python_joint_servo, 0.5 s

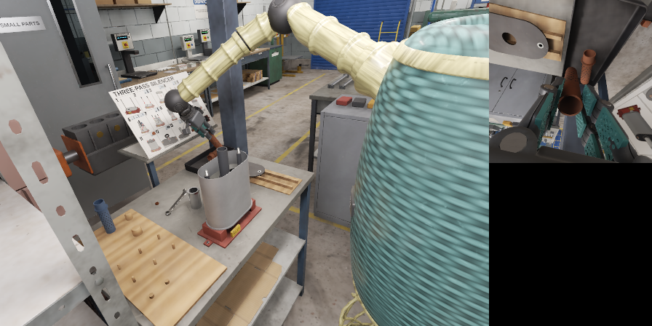R joints 121 40 29 87 -88 -82 -35, 793 -541 184, -14 -59 -79, 94 -32 8, 29. Torso joints 748. Base. Camera 240 414 627, 32 -81 -49, -94 -33 -7
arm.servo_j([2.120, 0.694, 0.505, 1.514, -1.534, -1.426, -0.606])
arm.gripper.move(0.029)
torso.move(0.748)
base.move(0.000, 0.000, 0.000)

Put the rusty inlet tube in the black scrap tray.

arm.servo_j([2.115, 0.698, 0.496, 1.517, -1.546, -1.415, -0.602])
arm.gripper.move(0.027)
